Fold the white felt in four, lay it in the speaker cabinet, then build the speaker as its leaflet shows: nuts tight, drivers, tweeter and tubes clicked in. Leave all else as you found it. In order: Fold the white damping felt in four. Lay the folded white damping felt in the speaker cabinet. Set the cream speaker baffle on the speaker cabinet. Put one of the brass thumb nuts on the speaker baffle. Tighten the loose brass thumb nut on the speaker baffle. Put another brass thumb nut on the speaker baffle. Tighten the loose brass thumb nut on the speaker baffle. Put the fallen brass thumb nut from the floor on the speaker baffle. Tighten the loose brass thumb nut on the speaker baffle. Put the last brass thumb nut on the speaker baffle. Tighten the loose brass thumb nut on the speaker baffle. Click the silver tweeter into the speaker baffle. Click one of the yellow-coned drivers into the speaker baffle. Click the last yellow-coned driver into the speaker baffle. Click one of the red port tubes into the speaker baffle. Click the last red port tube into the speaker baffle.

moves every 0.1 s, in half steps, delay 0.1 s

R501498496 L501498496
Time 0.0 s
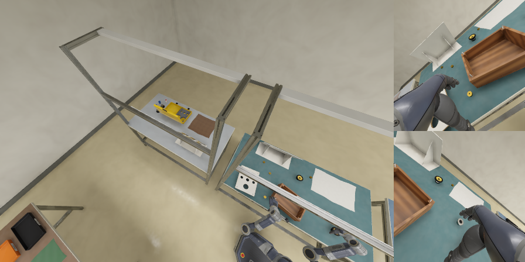C559 R787861222500600500556500583096t515488623i521606624m504606625r487607622l472604602e723860176 L676879263500600500444500417096t515512623i521394624m504394625r487393622l472396602e609878214

B499501503
B498504510
L498498498 B495509520
B493513531
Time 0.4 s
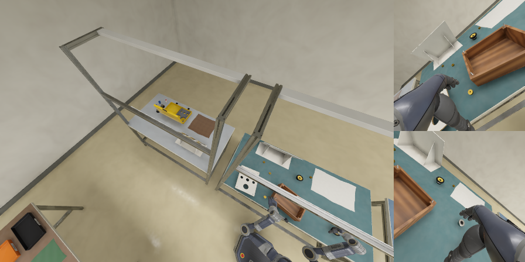C559 R785861224500600500554500584096t515488623i521606624m504606625r487607622l472604602e721860177 L673879263500600500446500416096t515512623i521394624m504394625r487393622l472396602e607878213

B490517541
R494498499 B488521550
B486524557
B484526564
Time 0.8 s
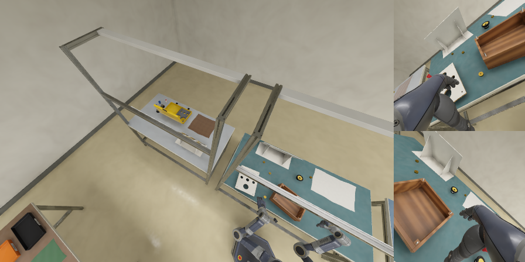C559 R760861238500600500542500591096t515488623i521606624m504606625r487607622l472604602e706860182 L644879261500600500457500409096t515512623i521394624m504394625r487393622l472396602e588878204

B482529570
B481531574
B480532577
B480532579
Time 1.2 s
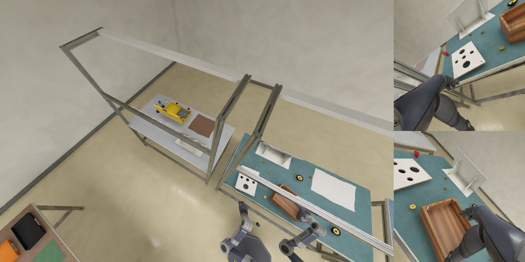C559 R717861252500600500522500598096t515488623i521606624m504606625r487607622l472604602e677860185 L599879249500600500478500402096t515512623i521394624m504394625r487393622l472396602e558878183

B480532579
B480532578
B480531576
B481529572
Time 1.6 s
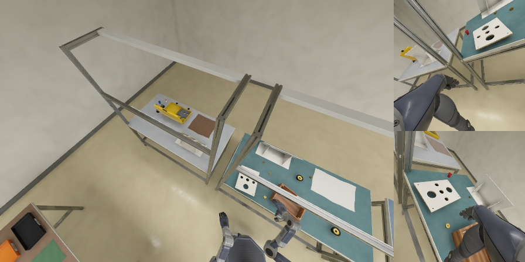C559 R668861256500600500498500600096t515488623i521606624m504606625r487607622l472604602e645860182 L553879226500600500502500400096t515512623i521394624m504394625r487393622l472396602e530878152

B483527566
B485525560
B487522553
B490518544
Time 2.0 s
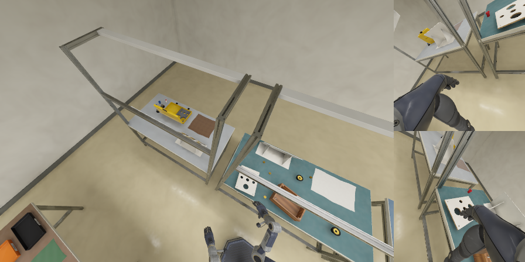C559 R628861250500600500479500598096t515488623i521606624m504606625r487607622l472604602e619860173 L521879198501600500521500402096t515512623i521394624m504394625r487393622l472396602e512878120

B492514535
B494510525
B497506515
hold
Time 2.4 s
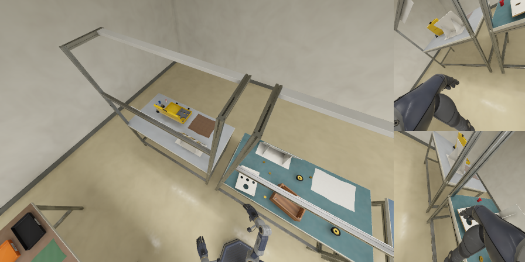C559 R609861245500600500469500595096t515488623i521606624m504606625r487607622l472604602e606860167 L508879183501600500531500405096t515512623i521394624m504394625r487393622l472396602e505878101

B504502503
R504500501 B510504507
B516506512
B522508517
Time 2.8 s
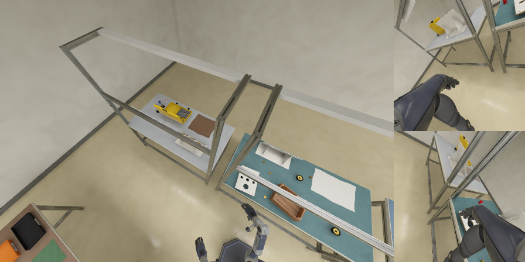C559 R605861247500600500468500595096t515488623i521606624m504606625r487607622l472604602e602860167 L505878183500600500532500405096t515512623i521394624m504394625r487393622l472396602e504878100

B528511522
B533514526
B538516529
B542517533
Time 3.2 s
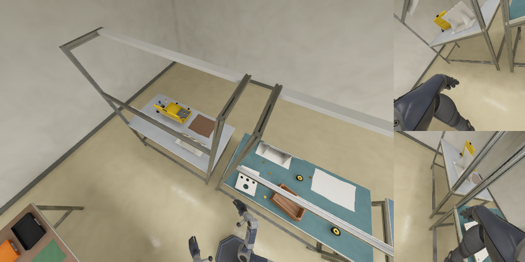C559 R585861256500600500461500592096t515488623i521606624m504606625r487607622l472604602e590860175 L490879185500600500539500408096t515512623i521394624m504394625r487393622l472396602e496878102

B546519537
B550521540
B553522542
B555523544
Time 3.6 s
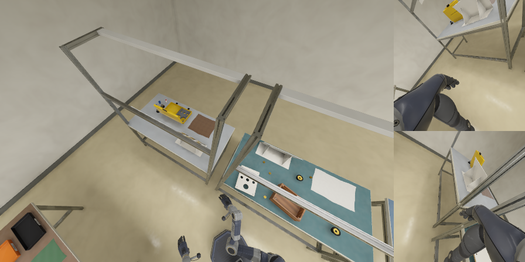C559 R552861267500600500451500587096t515488623i521606624m504606625r487607622l472604602e567860187 L466879186500600500549500413096t515512623i521394624m504394625r487393622l472396602e482878104

B557525545
B559525546
B560525547
B560526548
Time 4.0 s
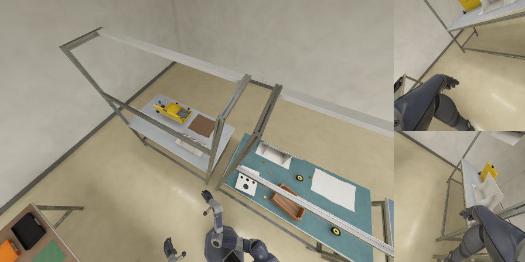C559 R510861275500600500439500579096t515488623i521606624m504606625r487607622l472604602e537860198 L436879183500600500561500421096t515512623i521394624m504394625r487393622l472396602e464878104

B559526547
B558525546
B556524545
B554523543
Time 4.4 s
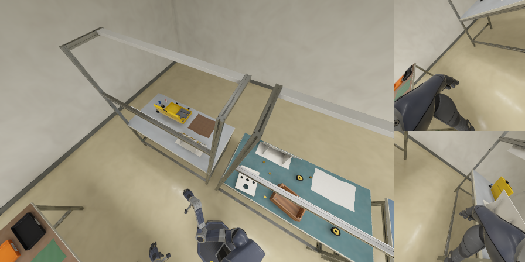C559 R467861278500600500428500570096t515488623i521606624m504606625r487607622l472604602e504860205 L407879176501600500572500430096t515512623i521394624m504394625r487393622l472396602e445878102

B551521540
B548519538
B544518535
B540516531
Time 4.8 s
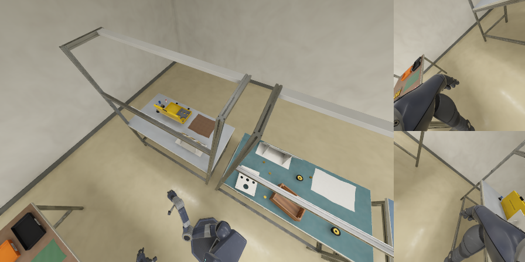C559 R430861275500600500420500561096t515488623i521606624m504606625r487607622l472604602e476860208 L383879166501600500580500439096t515512623i521394624m504394625r487393622l472396602e430878097

B535514527
B529512523
B524510519
B518507515
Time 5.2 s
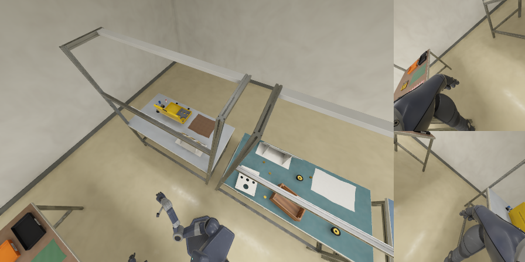C559 R407861271501600500416500554096t515488623i521606624m504606625r487607622l472604602e456860207 L368879159501600500584500446096t515512623i521394624m504394625r487393622l472396602e420878093

B512505510
B506502505
hold
hold
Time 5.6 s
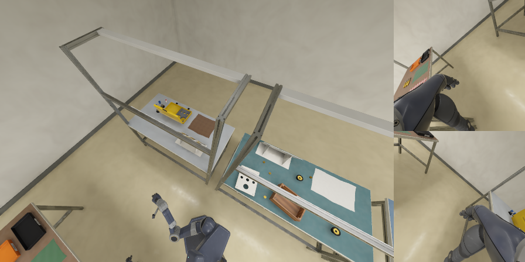C559 R399861269500600500415500552096t515488623i521606624m504606625r487607622l472604602e448860206 L364879156501600500585500448096t515512623i521394624m504394625r487393622l472396602e416878092

hold
hold
hold
B501500500
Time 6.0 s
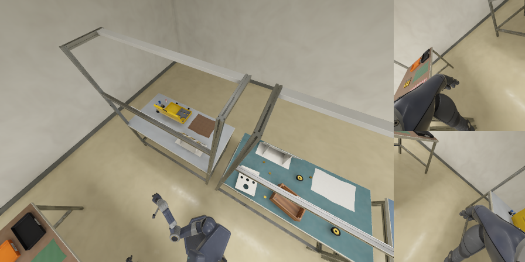C559 R400861269500600500415500552096t515488623i521606624m504606625r487607622l472604602e448860207 L364879156500600500585500448096t515512623i521394624m504394625r487393622l472396602e416878092

B504500500
B509500500
B514500500
B518500500
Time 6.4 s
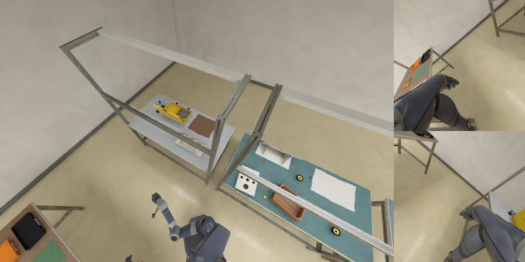C559 R398861270500600500415500552096t515488623i521606624m504606625r487607622l472604602e447860208 L362879157500600500585500448096t515512623i521394624m504394625r487393622l472396602e414878093

B522500500
B526499500
B530499500
B534500500
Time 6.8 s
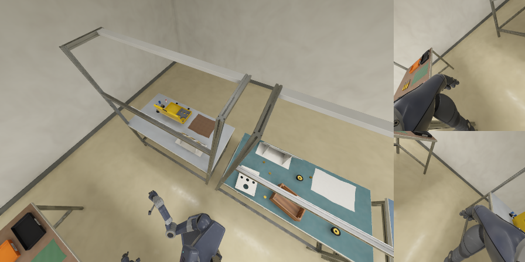C559 R389861276500600500415500552096t515488623i521606624m504606625r487607622l472604602e439860213 L353879163500600500585500448096t515512623i521394624m504394625r487393622l472396602e406878098

B537500499
B541499499
B544499500
B547499500
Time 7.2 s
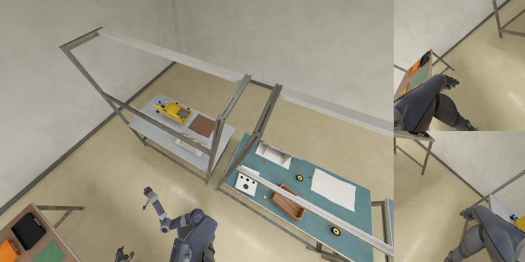C559 R375861285500600500415500552096t515488623i521606624m504606625r487607622l472604602e425860221 L339879172500600500585500448096t515512623i521394624m504394625r487393622l472396602e393878106

B550499500
B553499500
B555500500
B557500500
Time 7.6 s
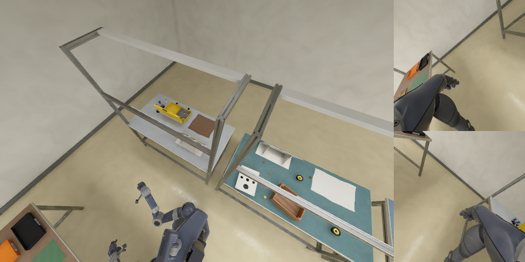C559 R356861297500600500415500552096t515488623i521606624m504606625r487607622l472604602e407860233 L320879184500600500585500448096t515512623i521394624m504394625r487393622l472396602e374878118

B559499500
B560499499
B561499499
B562499500
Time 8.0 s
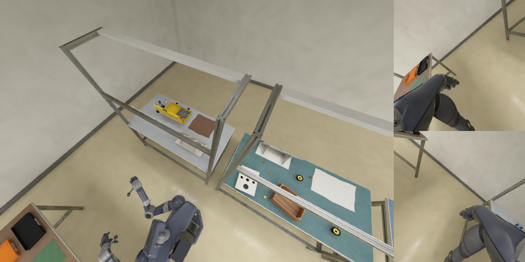C559 R334861311500600500415500552096t515488623i521606624m504606625r487607622l472604602e385860247 L298879198500600500585500448096t515512623i521394624m504394625r487393622l472396602e352878132

B562499500
B562499500
B562499500
B562499500
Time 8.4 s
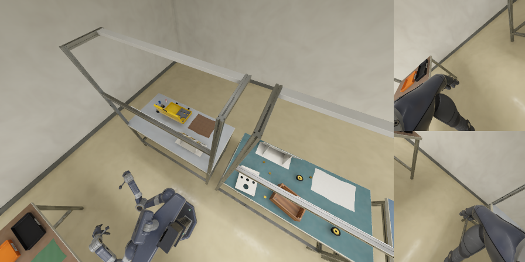C559 R311861325500600500415500552096t515488623i521606624m504606625r487607622l472604602e362860261 L275879213500600500585500448096t515512623i521394624m504394625r487393622l472396602e329878146

B561499499
B560499499
B559499500
B557499500
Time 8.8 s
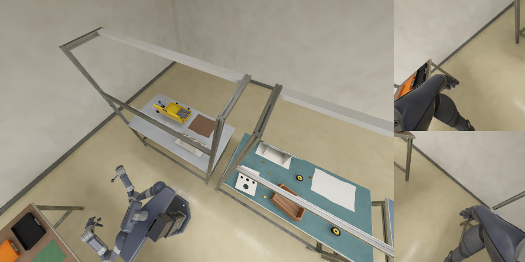C559 R288861340500600500415500552096t515488623i521606624m504606625r487607622l472604602e340860276 L252879227500600500585500448096t515512623i521394624m504394625r487393622l472396602e307878161

B554499500
B552499500
B550500500
B547500499
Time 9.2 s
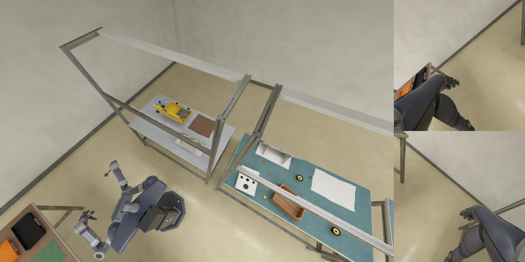C559 R268861353500600500415500552096t515488623i521606624m504606625r487607622l472604602e319860289 L232879240500600500585500448096t515512623i521394624m504394625r487393622l472396602e286878174

B544499499
B541499500
B538499500
B534500500
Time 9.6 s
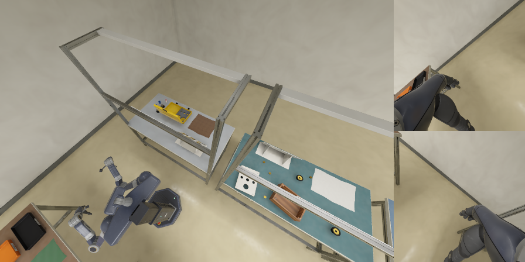C559 R252861363500600500415500552096t515488623i521606624m504606625r487607622l472604602e303860299 L216879250500600500585500448096t515512623i521394624m504394625r487393622l472396602e270878184

B530500500
B526500500
B522499500
B517500500
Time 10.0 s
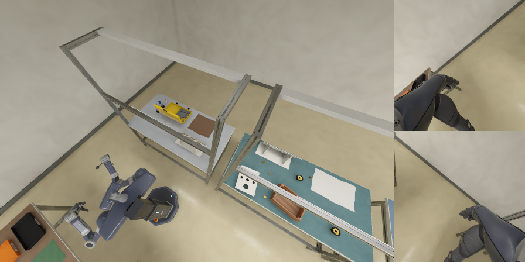C559 R242861370500600500415500552096t515488623i521606624m504606625r487607622l472604602e291860306 L205879257501600500585500448096t515512623i521394624m504394625r487393622l472396602e258878192

B513500500
B509500500
hold
B502500500
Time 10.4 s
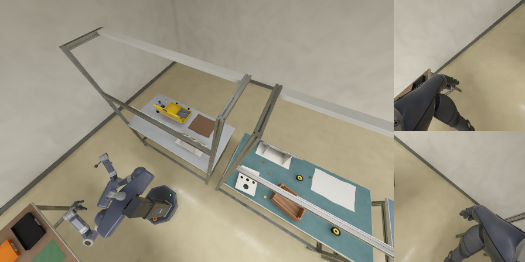C559 R237861372500600500415500552096t515488623i521606624m504606625r487607622l472604602e286860310 L201879260500600500585500448096t515512623i521394624m504394625r487393622l472396602e253878195

B504500500
B508500500
B513500500
B517500500
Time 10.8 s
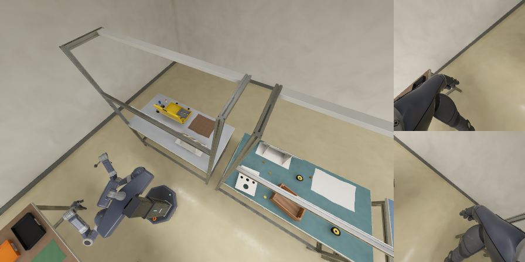C559 R236861373500600500415500552096t515488623i521606624m504606625r487607622l472604602e284860311 L200879261500600500585500448096t515512623i521394624m504394625r487393622l472396602e251878196

B521499500
B525499499
B529500500
B532500500
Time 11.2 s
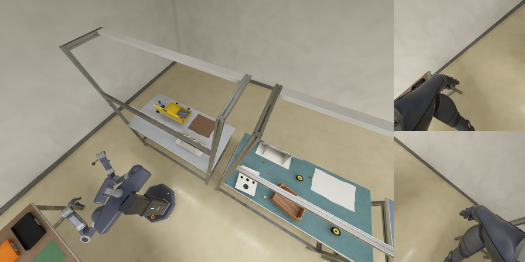C559 R228861379500600500415500553096t515488623i521606624m504606625r487607622l472604602e277860316 L191879267500600500585500447096t515512623i521394624m504394625r487393622l472396602e244878201

B536500500
B539499500
B542499500
B545499499
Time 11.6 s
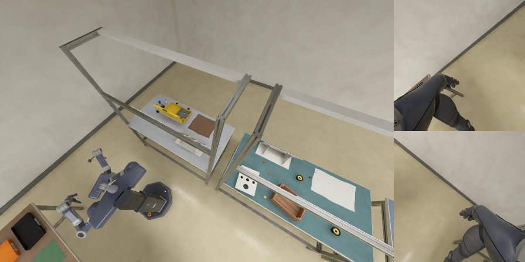C559 R214861388500600500415500552096t515488623i521606624m504606625r487607622l472604602e264860324 L177879275500600500585500448096t515512623i521394624m504394625r487393622l472396602e231878209

B548500499
B551500500
B553499500
B555499500
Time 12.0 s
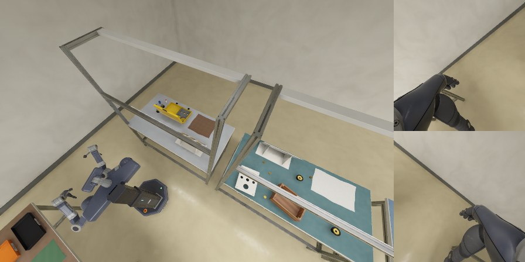C559 R196861399500600500415500553096t515488623i521606624m504606625r487607622l472604602e246860335 L159879287500600500585500447096t515512623i521394624m504394625r487393622l472396602e213878220

B557499500
B559499499
B560499499
B561500500
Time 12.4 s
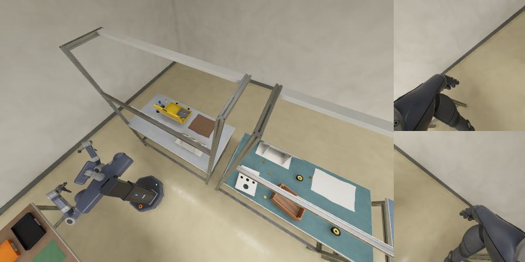C559 R175861413500600500415500553096t515488623i521606624m504606625r487607622l472604602e225860349 L138879301500600500585500447096t515512623i521394624m504394625r487393622l472396602e192878234

B562500500
B562499500
B562499500
B562499499
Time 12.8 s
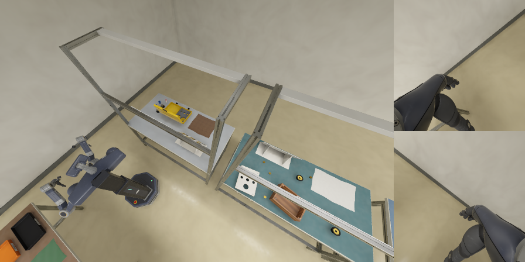C559 R151861428500600500415500553096t515488623i521606624m504606625r487607622l472604602e203860363 L115879315501600500585500447096t515512623i521394624m504394625r487393622l472396602e169878248

B562499499
B561499500
B560500500
B559500500
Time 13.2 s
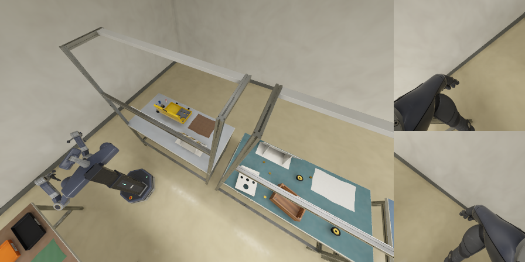C559 R129861443500600500415500553096t515488623i521606624m504606625r487607622l472604602e180860378 L092879330500600500585500447096t515512623i521394624m504394625r487393622l472396602e146878263

B558499500
B556499500
B554499499
B551499499
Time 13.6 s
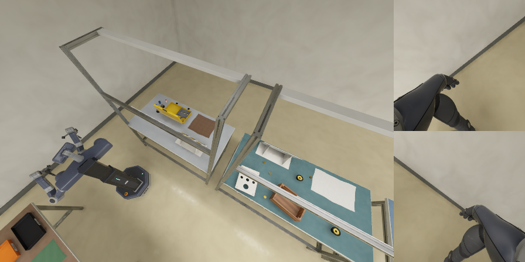C559 R108861456500600500415500553096t515488623i521606624m504606625r487607622l472604602e158860391 L071879344500600500585500447096t515512623i521394624m504394625r487393622l472396602e125878277

B549500500
B546500500
B543499500
B540499500
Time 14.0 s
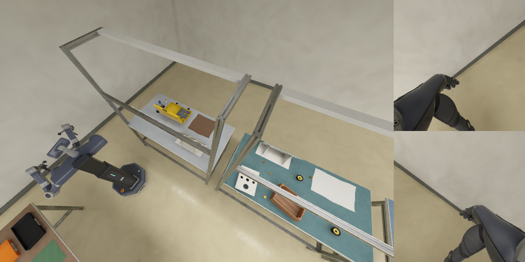C559 R090861467500600500415500553096t515488623i521606624m504606625r487607622l472604602e140860403 L053879355500600500585500447096t515512623i521394624m504394625r487393622l472396602e106878289

B537500500
B533500499
B529500499
B526500500
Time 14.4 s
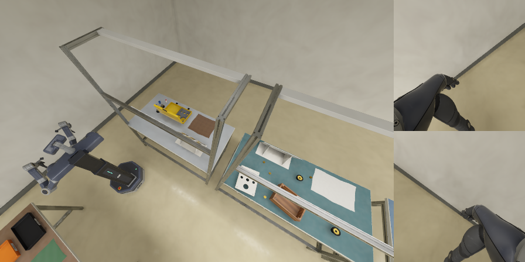C559 R077861476500600500415500553096t515488623i521606624m504606625r487607622l472604602e127860412 L040879364501600500585500447096t515512623i521394624m504394625r487393622l472396602e093878298

B522500500
B518499500
B514499500
B510500500
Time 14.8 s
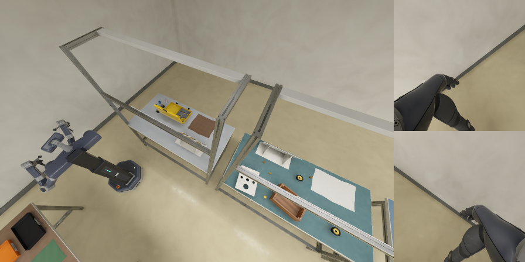C559 R070861481500600500415500553096t515488623i521606624m504606625r487607622l472604602e118860418 L032879369501600500585500447096t515512623i521394624m504394625r487393622l472396602e084878303

B505500500
B502500500
B502500498
B505500495
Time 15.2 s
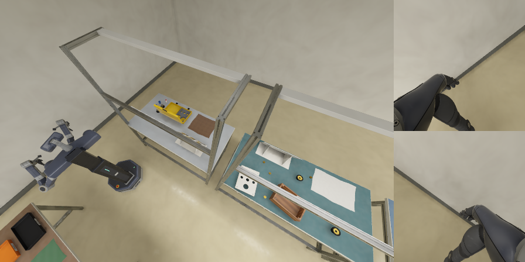C559 R068861482500600500415500553096t515488623i521606624m504606625r487607622l472604602e116860419 L031879370500600500585500447096t515512623i521394624m504394625r487393622l472396602e082878305

B509500492
B513500489
B517500486
B520500483
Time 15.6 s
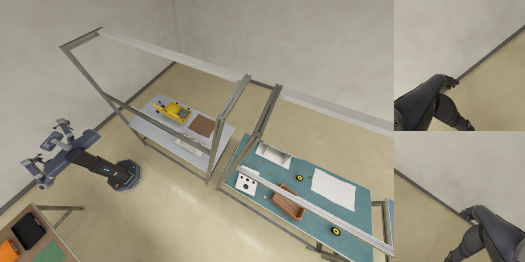C559 R067861488500600500417500556096t515488623i521606624m504606625r487607622l472604602e114860423 L027879376500600500583500444096t515512623i521394624m504394625r487393622l472396602e077878309

B522500481
B525499478
B528499475
B532499472
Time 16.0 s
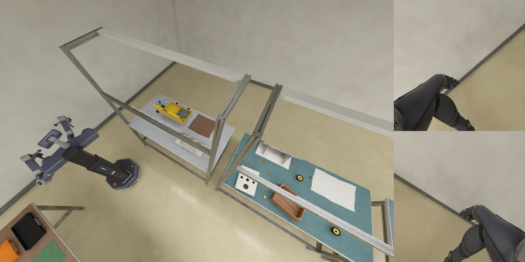C559 R066861500500600500420500561096t515488623i521606624m504606625r487607622l472604602e108860431 L019879391500600500580500439096t515512623i521394624m504394625r487393622l472396602e065878320

B535499470
B537499467
B540499465
B543499463
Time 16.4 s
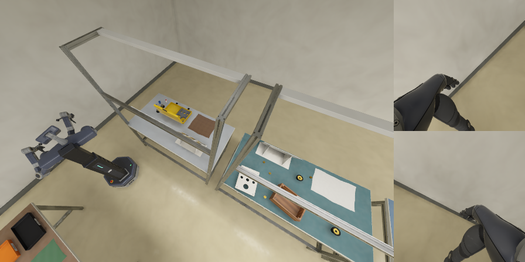C559 R065861519500600500427500568096t515488623i521606624m504606625r487607622l472604602e101860446 L007879415500600500573500432096t515512623i521394624m504394625r487393622l472396602e048878339

B545498461
B547498458
B549498456
B552498455
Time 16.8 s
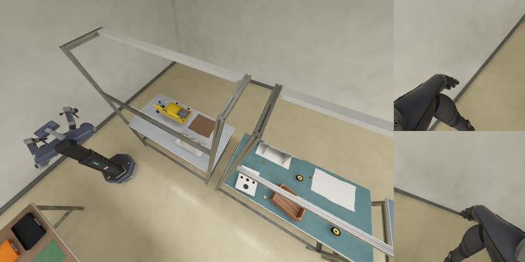C559 R066861543500600500435500576096t515488623i521606624m504606625r487607622l472604602e093860465 L000879447500600500565500424096t515512623i521394624m504394625r487393622l472396602e028878366

B554498454
B555497452
B556497450
B558497449
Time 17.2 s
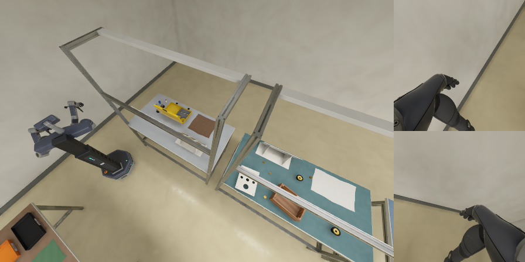C559 R071861571500600500447500585096t515488623i521606624m504606625r487607622l472604602e088860490 L000879486501600500553500415096t515512623i521394624m504394625r487393622l472396602e008878400

B560497448
B561497447
B561497446
B562497446
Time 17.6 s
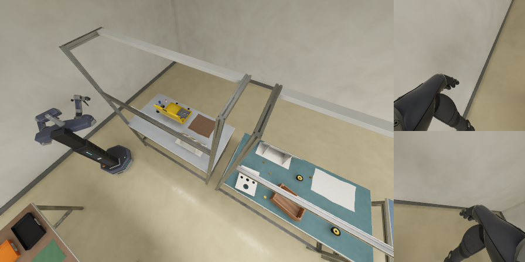C559 R082861601500600500461500592096t515488623i521606624m504606625r487607622l472604602e085860518 L000879530500600500539500408096t515512623i521394624m504394625r487393622l472396602e000878442

B563497445
B563497445
B563497444
B563497445
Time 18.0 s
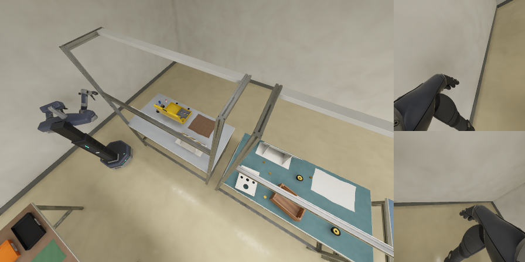C559 R099861630500600500477500597096t515488623i521606624m504606625r487607622l472604602e088860548 L000879576500600500523500403096t515512623i521394624m504394625r487393622l472396602e000878488

B563497445
B562497445
B562497445
B562497446
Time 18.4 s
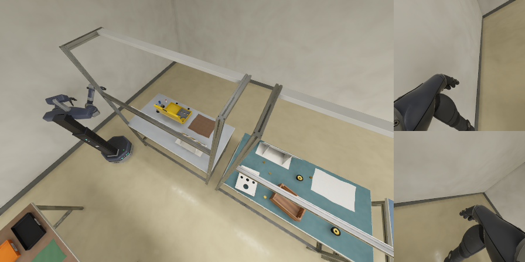C559 R120861655500600500494500600096t515488623i521606624m504606625r487607622l472604602e095860576 L007879620500600500506500400096t515512623i521394624m504394625r487393622l472396602e000878535

B561497447
B559497448
B558497449
B557497451
